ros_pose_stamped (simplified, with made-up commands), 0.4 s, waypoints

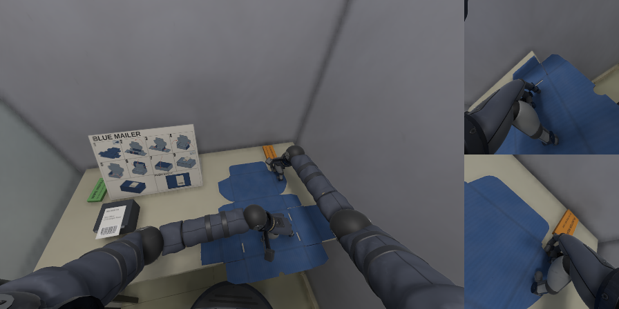R 648 -191 7, -23 -7 -97, 93 28 -24, 30, tips 16 18 107, 15 82 109, 6 44 75, -10 40 66, -22 39 60. L 350 -160 14, 0 -2 -100, -21 98 -2, 69, tips 16 12 122, 16 -100 125, 6 -44 75, -10 -40 66, -21 -39 60. Base. Camera 129 6 704, 69 3 -73, 5 -100 0
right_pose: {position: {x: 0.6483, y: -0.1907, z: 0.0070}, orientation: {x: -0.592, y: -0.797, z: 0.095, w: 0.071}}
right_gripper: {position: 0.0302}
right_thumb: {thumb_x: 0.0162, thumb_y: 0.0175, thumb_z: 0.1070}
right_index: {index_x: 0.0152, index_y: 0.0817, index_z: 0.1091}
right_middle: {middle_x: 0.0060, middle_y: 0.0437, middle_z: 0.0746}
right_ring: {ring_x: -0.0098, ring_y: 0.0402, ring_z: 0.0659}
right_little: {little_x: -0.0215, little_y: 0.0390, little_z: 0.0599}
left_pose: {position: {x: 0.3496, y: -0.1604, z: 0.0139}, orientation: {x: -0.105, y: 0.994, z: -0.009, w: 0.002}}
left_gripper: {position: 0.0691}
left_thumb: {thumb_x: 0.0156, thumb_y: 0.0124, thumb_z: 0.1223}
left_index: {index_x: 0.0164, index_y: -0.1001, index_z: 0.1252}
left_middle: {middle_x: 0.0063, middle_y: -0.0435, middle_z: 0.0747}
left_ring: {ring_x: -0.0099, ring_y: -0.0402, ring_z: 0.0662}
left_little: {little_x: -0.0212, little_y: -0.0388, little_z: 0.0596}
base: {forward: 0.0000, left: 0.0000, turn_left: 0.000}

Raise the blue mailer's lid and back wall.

right_pose: {position: {x: 0.6317, y: -0.1952, z: 0.0416}, orientation: {x: -0.593, y: -0.791, z: 0.121, w: 0.090}}
right_gripper: {position: 0.0161}
right_thumb: {thumb_x: 0.0161, thumb_y: 0.0174, thumb_z: 0.1070}
right_index: {index_x: 0.0169, index_y: 0.0712, index_z: 0.1065}
right_middle: {middle_x: 0.0061, middle_y: 0.0437, middle_z: 0.0749}
right_ring: {ring_x: -0.0098, ring_y: 0.0402, ring_z: 0.0657}
right_little: {little_x: -0.0213, little_y: 0.0390, little_z: 0.0600}
left_pose: {position: {x: 0.3491, y: -0.1572, z: 0.0024}, orientation: {x: -0.104, y: 0.995, z: 0.000, w: 0.001}}
left_gripper: {position: 0.0529}
left_thumb: {thumb_x: 0.0133, thumb_y: 0.0064, thumb_z: 0.1232}
left_index: {index_x: 0.0176, index_y: -0.0910, index_z: 0.1274}
left_middle: {middle_x: 0.0063, middle_y: -0.0435, middle_z: 0.0746}
left_ring: {ring_x: -0.0100, ring_y: -0.0400, ring_z: 0.0657}
left_little: {little_x: -0.0218, little_y: -0.0389, little_z: 0.0602}
base: {forward: -0.0001, left: 0.0000, turn_left: 0.000}
